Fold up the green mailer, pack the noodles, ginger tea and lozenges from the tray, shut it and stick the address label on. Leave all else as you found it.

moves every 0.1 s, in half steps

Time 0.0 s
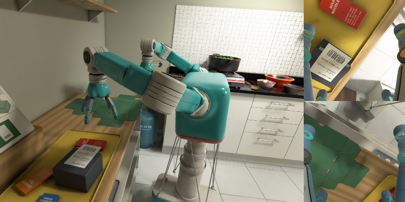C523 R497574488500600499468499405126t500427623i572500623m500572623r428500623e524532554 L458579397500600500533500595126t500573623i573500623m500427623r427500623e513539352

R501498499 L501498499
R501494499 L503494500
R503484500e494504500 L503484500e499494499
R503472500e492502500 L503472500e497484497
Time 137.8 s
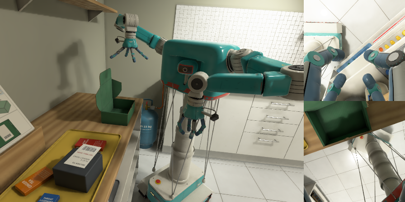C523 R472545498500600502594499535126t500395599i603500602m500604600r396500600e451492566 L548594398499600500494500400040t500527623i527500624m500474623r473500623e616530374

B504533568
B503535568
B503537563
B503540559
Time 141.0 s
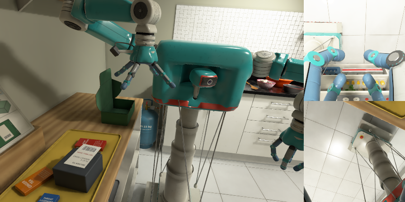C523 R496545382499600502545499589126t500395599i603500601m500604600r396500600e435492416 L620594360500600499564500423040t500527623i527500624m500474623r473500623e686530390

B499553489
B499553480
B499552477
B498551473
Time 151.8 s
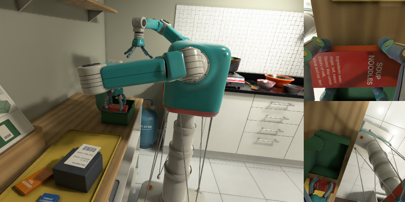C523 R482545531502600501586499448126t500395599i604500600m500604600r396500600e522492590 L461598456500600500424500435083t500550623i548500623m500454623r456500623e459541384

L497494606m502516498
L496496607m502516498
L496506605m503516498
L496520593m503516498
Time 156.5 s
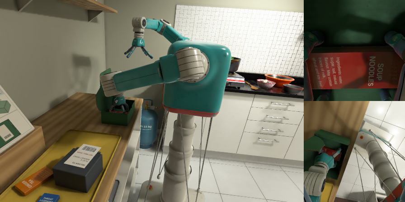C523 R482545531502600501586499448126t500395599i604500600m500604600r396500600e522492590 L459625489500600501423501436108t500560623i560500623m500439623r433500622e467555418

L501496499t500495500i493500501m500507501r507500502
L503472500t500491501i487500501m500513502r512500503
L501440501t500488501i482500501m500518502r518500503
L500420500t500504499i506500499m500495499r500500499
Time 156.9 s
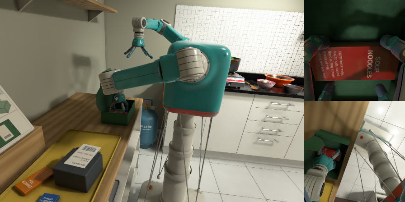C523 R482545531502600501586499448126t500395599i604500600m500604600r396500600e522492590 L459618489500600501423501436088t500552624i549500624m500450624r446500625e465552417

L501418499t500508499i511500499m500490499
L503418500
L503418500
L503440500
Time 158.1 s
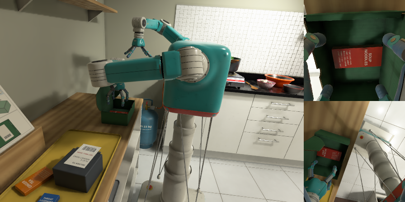C523 R482545531502600501586499448126t500395599i604500600m500604600r396500600e522492590 L460598478500600501421500439102t500557623i557500623m500442623r443500623e459542402

L507496390500512500500t500501500i499500500m500502500r502500500
L507496393500512500500t500501500i502500500m500499500r498500500
L499496392499512499500
L490498395499510499500
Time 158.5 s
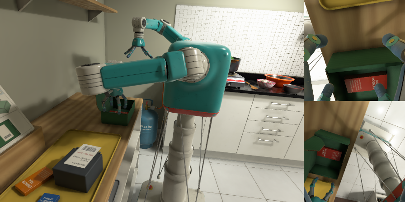C523 R482545531502600501586499448126t500395599i604500600m500604600r396500600e522493590 L460598450500600501415500448099t500556624i555500623m500444624r445500623e459540378

L479498397500510500500r498500500
L466498401500510500500i501500500
L454498403499508499500
L450500405499508499500
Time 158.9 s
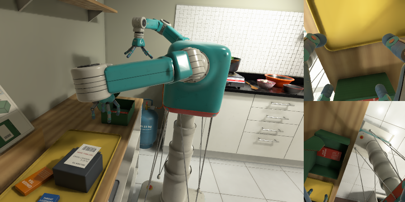C523 R482545531502600501586499448126t500395599i604500600m500604600r396500600e522492590 L453598429500600501411500454099t500556624i556500623m500444624r443500623e466537357

L450500405500508500500
L451500406500508500500
L448498406499508501500
L448498406500508500500
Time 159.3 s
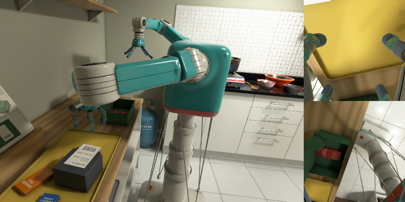C523 R482545531502600501586499448126t500395599i604500600m500604600r396500600e522492590 L441598408500600501409500460099t500556624i556500623m500444624r443500623e474533344

L448498406500508500500
L450500405500508500500
L451498406500508500500
L450498407500508500500
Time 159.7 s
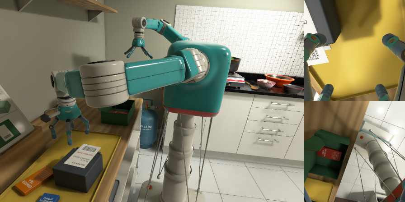C523 R482545531502600501586499448126t500395599i604500600m500604600r396500600e522492590 L430599387500600501406500465099t500556624i556500623m500444624r443500623e480530337

L450500407499508501500
L450500407500508503500e509494492
L451506409501506501500e501500499
L454516412500506500500
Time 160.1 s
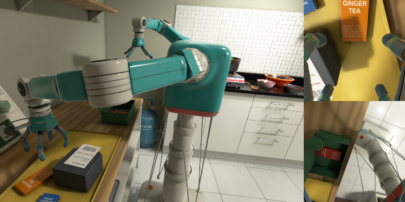C523 R482545531502600501586499448126t500395599i604500600m500604600r396500600e522492590 L418600367499600502405500470099t500556624i556500623m500444624r443500623e482530335

L468542439500506500500
L486566473
L498556491
L501522499
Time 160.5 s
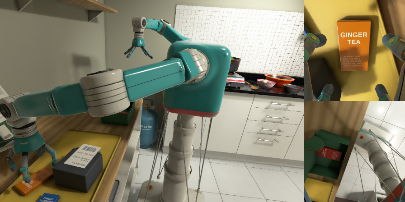C523 R482545531502600501586499448126t500395599i604500600m500604600r396500600e522493590 L413611358500600502404500473099t500556624i556500623m500444624r443500623e480536338

L500500500499500501500
hold
L503498500
L504518502
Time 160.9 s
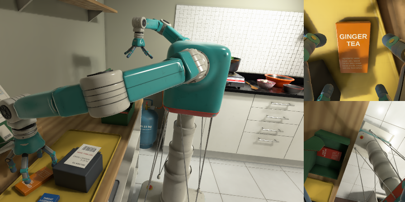C523 R482545531502600501586499448126t500395599i604500600m500604600r396500600e522493590 L413612358499600501404500473099t500556624i556500623m500444624r443500623e480536338

L504542502
L503554503500498500500
L501550501
L503532500
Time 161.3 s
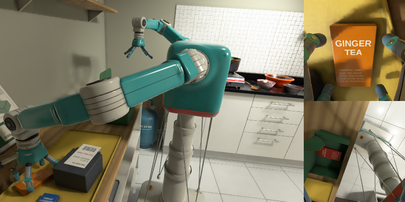C523 R482545531502600501586499448126t500395599i604500600m500604600r396500600e522493590 L413622359500600501404500472099t500556624i556500623m500443624r443500623e479542341

L503510500
hold
hold
Lt500498500i499500500m500501500r501500500
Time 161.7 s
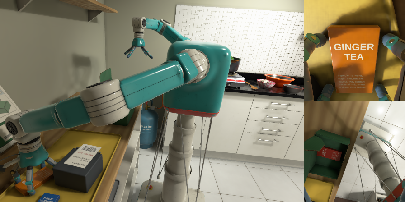C523 R482545531502600501586499448126t500395599i604500600m500604600r396500600e522493590 L413624359499600501404500472099t500556624i556500623m500443624r443500623e479543341

Lt500490500i491500500m500509500r509500500
Lt500488500i489500500m500511500r511500500
Li489500500m500511500r511500500
Lt500495500i491500500m500510500r510500500
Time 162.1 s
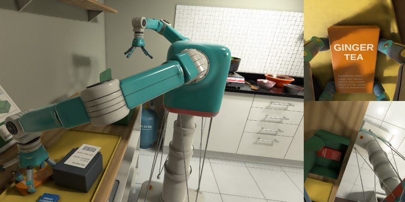C523 R482545531502600501586499448126t500395599i604500600m500604600r396500600e522493590 L413624359499600501404500472081t500546624i548500623m500452624r452500623e479543341

Lt500507500i499500500m500501500r501500500
Lt500502500i492500499m500507499r507500499
Lt500495499i486500498m500513498r514500498
Lt500490499i483500497m500518497r519500497
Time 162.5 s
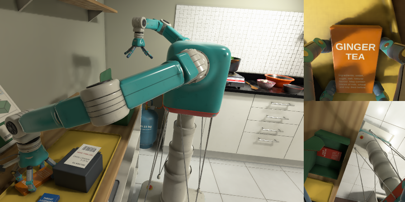C523 R482545531502600501586499448126t500395599i604500600m500604600r396500600e522493590 L413624359499600501404500472081t500549624i544500623m500455623r454500623e479543341

hold
hold
L501482499
L500460500i487500499
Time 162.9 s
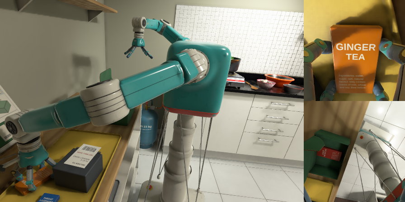C523 R482545531502600501586499448126t500395599i604500600m500604600r396500600e522493590 L413623359499600501404500472079t500548623i543500623m500456623r454500623e479542340

L500432500
L503412500
L503402500
L503400500
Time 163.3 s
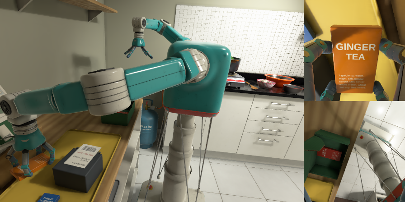C523 R482545531502600501586499448126t500395599i604500600m500604600r396500600e522493590 L413606359499600501404499472079t500548623i543500623m500456623r454500623e481533337

L501428501
L500470500
L501494499
hold
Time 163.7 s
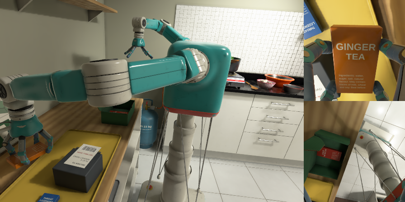C523 R482545531502600501586499448126t500395599i604500600m500604600r396500600e522493590 L413597359499600501404500472079t500548623i543500623m500456623r454500623e482529336

hold
L517498528500498500500
L537498567500496500500i487500498m499516498
L549498588500494500500m499516498
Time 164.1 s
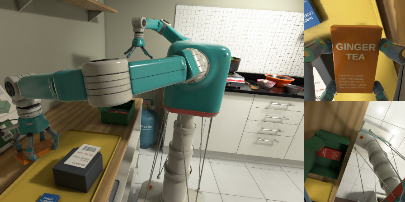C523 R482545531502600501586499448126t500395599i604500600m500604600r396500600e522493590 L416597363499600501404500471079t500548623i543500623m500456623r454500623e482529335

L553498593500492500500m498516498
L553498593500492500500m498515498
L553498593500492500500m498515498e485496514
L552498591500492500500m498515498e481498518
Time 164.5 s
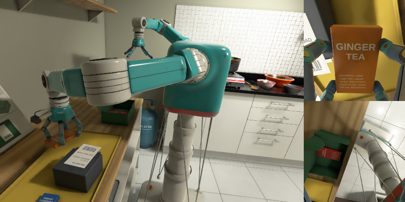C523 R482545531502600501586499448126t500395599i604500600m500604600r396500600e522493590 L429597386499600501406500465079t500548623i543500623m500456623r454500623e481528336

L552498591500492500500m498515498e476510525
L552498591500492500500m498515498
L550496593500492500500m498515498
L553500593500492497500m498515498
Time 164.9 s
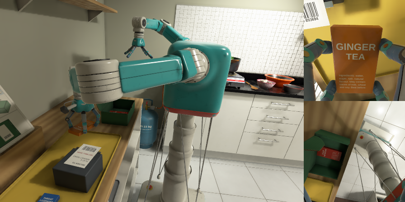C523 R482545531502600501586499448126t500395599i604500600m500604600r396500600e522493590 L440597406499600500409499459079t500548623i543500623m500456623r454500623e475531343

L552498594501492499500m498515498
L552500591500492500500m498515498
L552498591500494500500m498515498
L550498593500494500500m497515498
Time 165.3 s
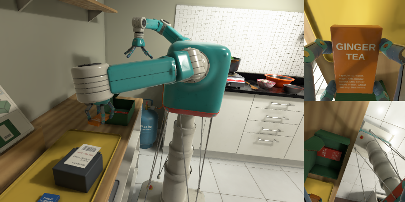C523 R482545531502600501586499448126t500395599i604500600m500604600r396500600e522493590 L452598426500600500411500454079t500548623i543500623m500456623r454500623e467536356

L547498592500492500500m497515498
L540498596501490501500m497515498e470516588
L530498600500490500500m497515498e472510597
L520496604500490500500m497515498
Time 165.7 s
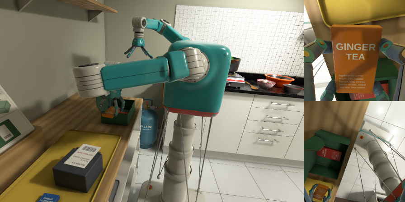C523 R482545531502600501586499448126t500395599i604500600m500604600r396500600e522492590 L460598447500600500414500448079t500548623i543500623m500456623r454500623e460540375

L510496605500490500500m497515498
L502496605501490501500m497515498
L500494603501490501500m497515498
L500496603500490500500m497516498
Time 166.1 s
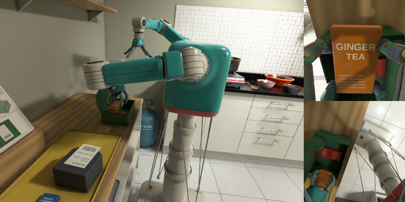C523 R482545531502600501586499448126t500395599i604500600m500604600r396500600e522492590 L461598468500600500418500443079t500548623i543500623m500456623r454500623e458541398

L500502603500490500500m497516498
L500526582501490501500m497515498
L499554552m497515498
L499574525501498501500m497515498
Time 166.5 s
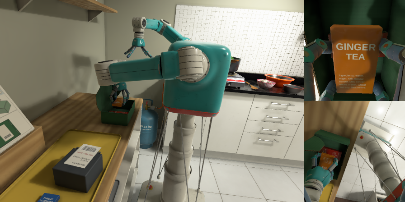C523 R482545531502600501586499448126t500395599i604500600m500604600r396500600e522492590 L461604489500600500423500436079t500548623i543500623m500456623r454500623e462544416

R501498499 L501582510m497516498
L501568501m497516498
L501548499m496516498r518500498
L501524499m496515498
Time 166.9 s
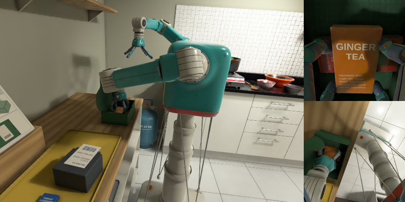C523 R482545531502600501586499448126t500395599i604500600m500604600r396500600e522493590 L461619490500600500423500436079t500548623i543500623m500456623r454500623e466552419

Lm496516498
L501500499m496516498
Li488500498m496516498
L500498500m496516498
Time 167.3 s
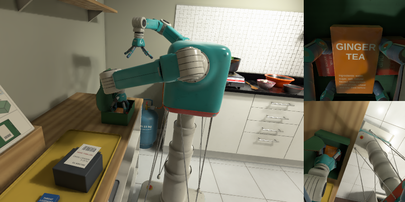C523 R482545531502600501586499448126t500395599i604500600m500604600r396500600e522493590 L461620490500600501423500436079t500548623i543500623m500456623r454500623e466553419

L500498500500500500500m496516498
Lm496516497
L501498499m496516498
Lm496516498
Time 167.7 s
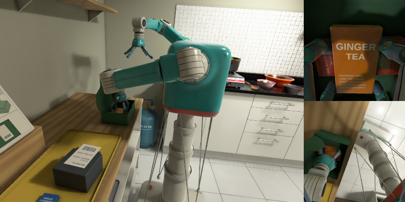C523 R482545531502600501586499448126t500395599i604500600m500604600r396500600e522493590 L461620490500600501423501436079t500548623i543500623m500456623r454500623e466553419

L500498500500500500500m496515498r517500498
Lm496515498
Lm496515498r518500498
Lm496515498
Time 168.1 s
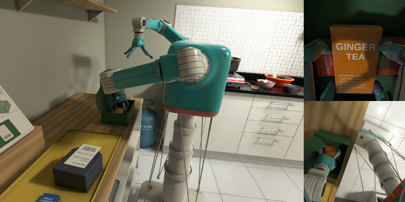C523 R482545531502600501586499448126t500395599i604500600m500604600r396500600e522493590 L461620490500600501423501436079t500548623i543500623m500456623r454500623e466553419

Lt500495500i493500499m497509499r511500499
L501498499t500499500i499500500m500502500r502500500
L503500497t500501500i501500500m500499500r499500500
L501500499499498501500t500503500i502500500m500498500r498500500
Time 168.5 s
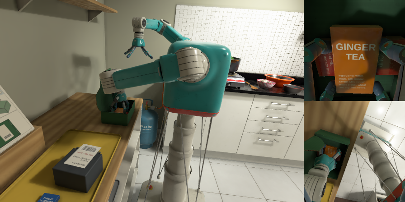C523 R482545531502600501586499448126t500395599i604500600m500604600r396500600e522493590 L461620490500600501423501436081t500549623i544500623m500454623r453500623e466553418

Lt500504500i503500500m500497500r497500500
L503498500t500506500i509500500m500492500r494500500
Lt500509500i514500500m500488500r490500500
Lt500505500i515500500m500491500r493500500
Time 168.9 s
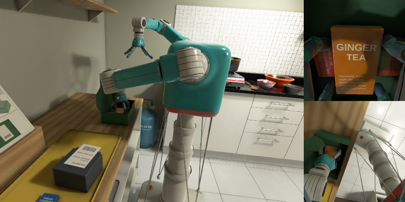C523 R482545531502600501586499448126t500395599i604500600m500604600r396500600e522493590 L461620490500600500423500436096t500556623i552500623m500447623r447500623e466553419

Lt500501500i512500499m500496500
Li502500500
Li497500500
hold
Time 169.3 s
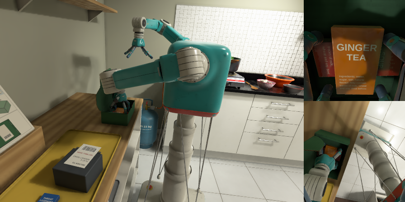C523 R482545531502600501586499448126t500395599i604500600m500604600r396500600e522493590 L461620490500600500423500436101t500557623i560500623m500443623r443500623e466553419

L501482499i497500500
L500442500
L500410494
L502404482
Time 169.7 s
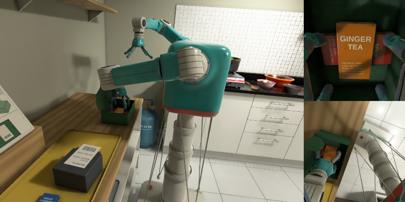C523 R482545531502600501586499448126t500395599i604500600m500604600r396500600e522493590 L461609489499600500423500436101t500557623i557500623m500443623r443500623e464547417

L503420459
L503450427
L503480400
L504494390499502499500
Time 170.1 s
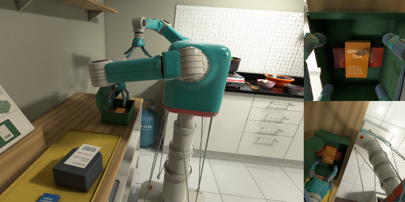C523 R482545531502600501586499448126t500395599i604500600m500604600r396500600e522493590 L461598474499600501423500436101t500557623i557500623m500443623r443500623e459542402

L504496393
L501496392
L497498391
L492498391
